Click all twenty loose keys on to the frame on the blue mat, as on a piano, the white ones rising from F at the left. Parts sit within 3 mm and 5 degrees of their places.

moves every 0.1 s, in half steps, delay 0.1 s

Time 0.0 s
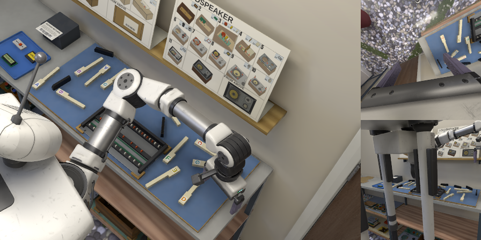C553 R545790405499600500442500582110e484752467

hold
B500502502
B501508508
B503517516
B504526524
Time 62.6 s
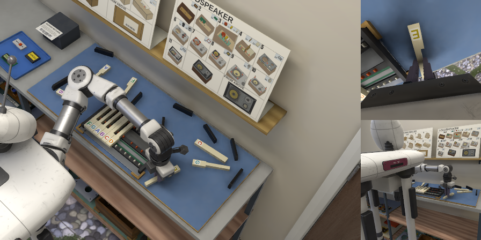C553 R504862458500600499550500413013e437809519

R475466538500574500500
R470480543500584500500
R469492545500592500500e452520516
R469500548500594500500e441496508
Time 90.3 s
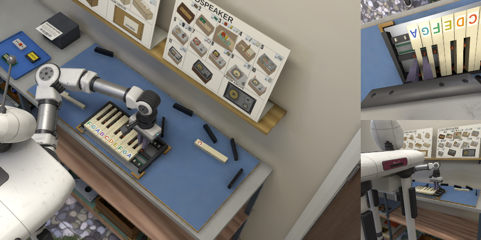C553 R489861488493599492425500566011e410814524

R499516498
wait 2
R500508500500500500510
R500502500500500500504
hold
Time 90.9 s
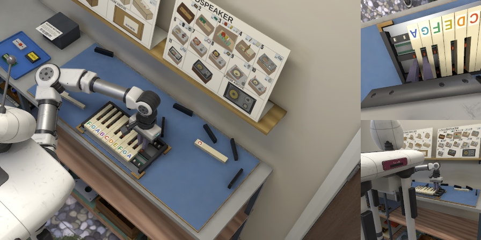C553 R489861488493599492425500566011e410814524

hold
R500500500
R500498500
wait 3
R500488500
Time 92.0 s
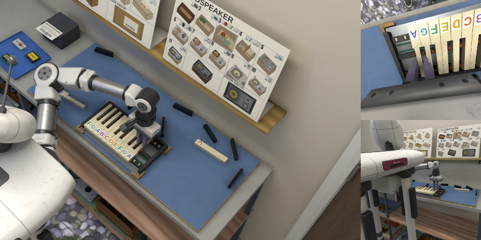C553 R488857489494599492422500562015e407813523

R435496548502452499500
R417498561502440499500
R410500565504436498500e378492464
R406500567504434500500
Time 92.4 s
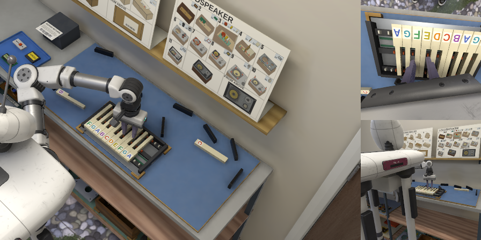C553 R475857499497600492406500534027e393812521

R405500570504432500500
R405500570504432500500
R405502570504432500500
R407502569504432503500
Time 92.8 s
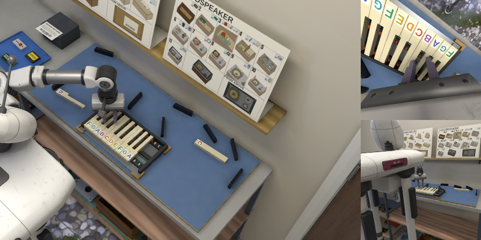C553 R456857513501600494401500488027e369812512

R407502569504432503500
R407504569504432503500
R406506567504434503500e444492444
R412510564504436503500e456490451
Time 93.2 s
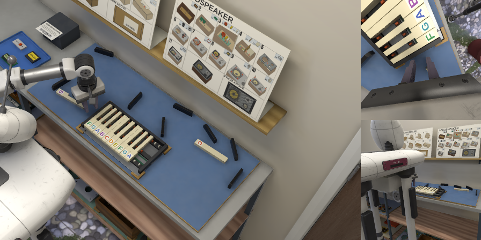C553 R438857526502600497418500443027e354812500

R419510560504442503500
R438508546502456504500
R459506530502472504500
R481502515501486502500
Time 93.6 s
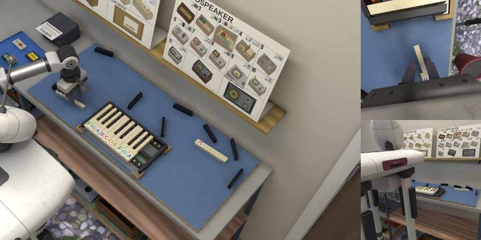C553 R423859537501600499443499418027e346810492

hold
hold
hold
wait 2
R500506500
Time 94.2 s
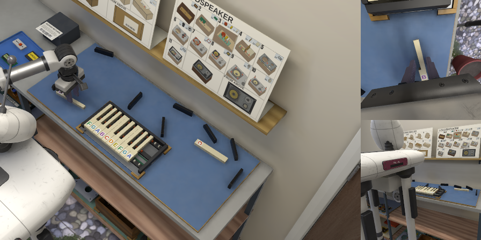C553 R422859538500600499446499416027e346810491

R500512500
R500520500
R501524502
R501522502
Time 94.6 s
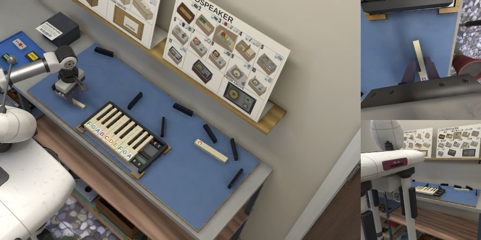C553 R422863538500600499446500416027e345812491

R500516500500500500473
R499508498
R500504500
hold
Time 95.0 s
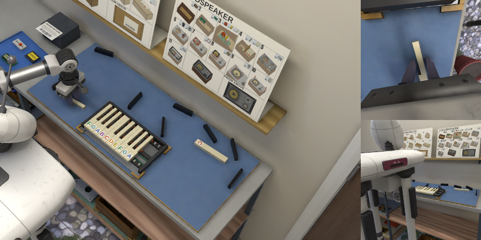C553 R422865538500600499446499416016e345813492

hold
hold
R500498500
R504490495500498500500
R512478489500494500500
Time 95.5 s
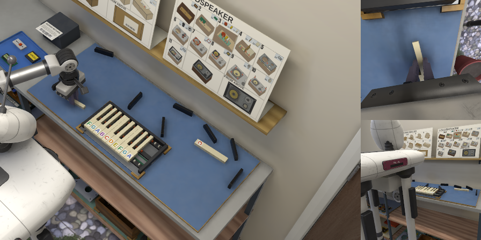C553 R422865538500600499446499416013e345813492

R533464476500482500500
R552454462500472500500
R573458446500460500500
R589472433500450500500e544472533
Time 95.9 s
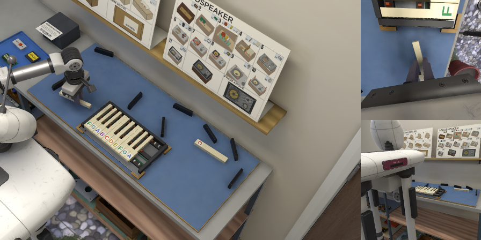C553 R429857533500600500459500409013e348808493

R601488425500444500500e554488548
R606496422499442498500e564498557
R608500421499440498500e577500561
R608500421499438498500e587510567
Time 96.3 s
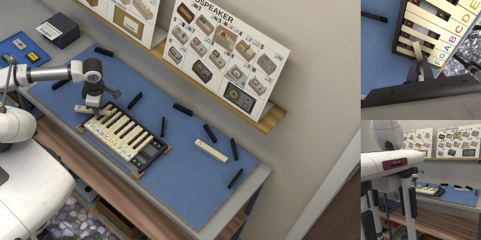C553 R449855518500600500496500400013e359803501

R608500421500438500500e598500562
R605500420500438500500e609502558
R605500420500440500500e618496549
R606500422499440498500e624502544
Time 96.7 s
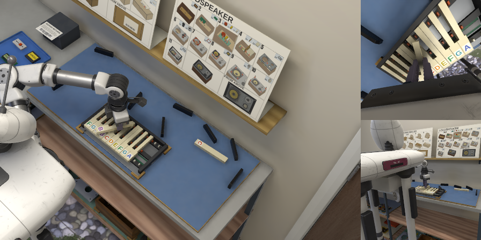C553 R473855500499600500542500409013e385803516

R602502424499440498500e627508535
R596506429499444498500e620506523
R573508446500458500500e595506514
R548508466500472500500e565514509
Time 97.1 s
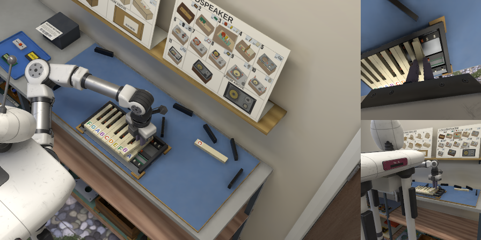C553 R490856487499600499570500428013e404804520

R523504484499486498500e531520508
hold
hold
hold
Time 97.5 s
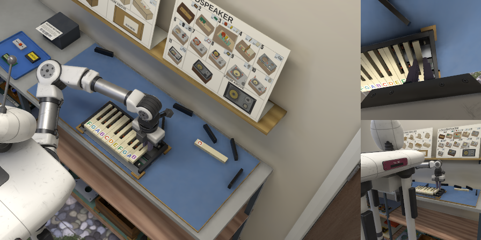C553 R494856484500600499576499435013e413806521

hold
R500504500
R500508500
R500514500
R500516500
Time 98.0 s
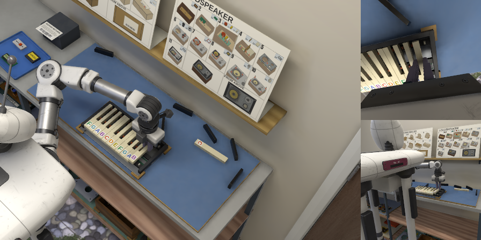C553 R494857484500600499576499435013e413806521

R500518500
R500518500
R500520500
R500520500
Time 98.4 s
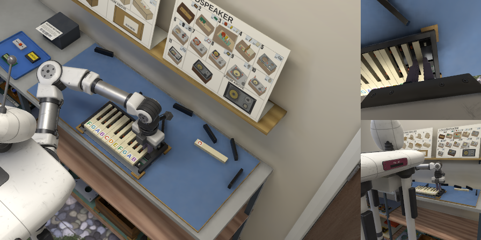C553 R494861484500600499576499435013e413808522

hold
R500516500
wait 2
R500510500500500500510
R500504500500500500504
R500502500
